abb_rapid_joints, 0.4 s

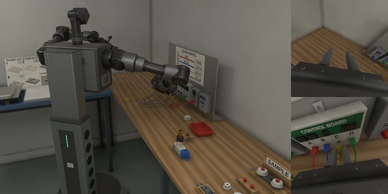R joints 38 77 -84 128 47 -91 -104, 436 -556 914, 51 -64 -57, -79 -62 0, 17. L joints 107 21 -104 98 -36 -31 -50, 700 16 1140, 77 -42 -47, -48 -88 0, 42. Torso joints 742. Base. Camera -1353 -914 1568, 89 31 -35, 32 -95 -2
T_ROB_R: MoveAbsJ [38.1,76.8,-84.0,127.6,47.3,-91.3,-103.6], vmax, fine, tool0;
T_ROB_R: g_MoveTo 17.0;
T_ROB_L: MoveAbsJ [106.6,20.8,-103.9,98.0,-36.2,-31.2,-49.7], vmax, fine, tool0;
T_ROB_L: g_MoveTo 41.9;
Set_torso [742.1];
Set_base [0.0,0.0,0.0];

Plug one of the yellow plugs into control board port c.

T_ROB_R: MoveAbsJ [31.6,72.7,-76.8,122.8,68.2,-89.9,-126.9], vmax, fine, tool0;
T_ROB_R: g_MoveTo 0.0;
T_ROB_L: MoveAbsJ [106.4,20.3,-104.0,97.3,-36.2,-31.0,-49.8], vmax, fine, tool0;
